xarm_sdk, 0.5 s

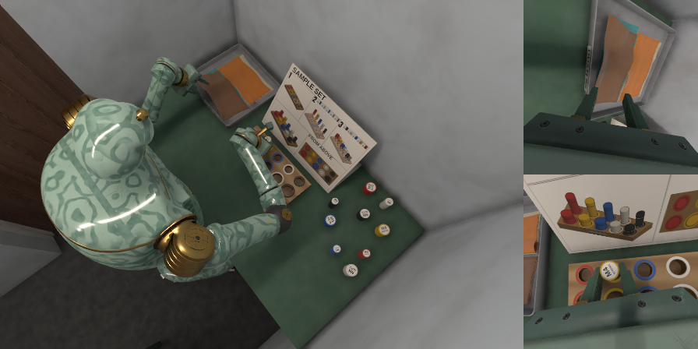R 506 -20 74, 56 4 -82, 8 -100 1, 29. L 445 313 139, 52 -3 -85, 85 -8 52, 45. Base. Camera 149 -416 1164, 21 26 -94, 76 -66 -1
right.set_servo_cartesian([506.2, -19.8, 73.9, 179.3, -34.4, 5.1])
right.set_gripper_position(224)
left.set_servo_cartesian([445.4, 313.2, 139.4, 148.7, -0.7, 85.3])
left.set_gripper_position(346)
base.move(0.0, 0.0, 0.0)

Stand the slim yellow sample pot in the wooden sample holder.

right.set_servo_cartesian([506.2, -22.6, 75.0, 179.3, -34.4, 5.1])
right.set_gripper_position(204)
left.set_servo_cartesian([445.3, 313.1, 139.5, 148.7, -0.7, 85.3])
base.move(-0.1, 0.0, 0.0)
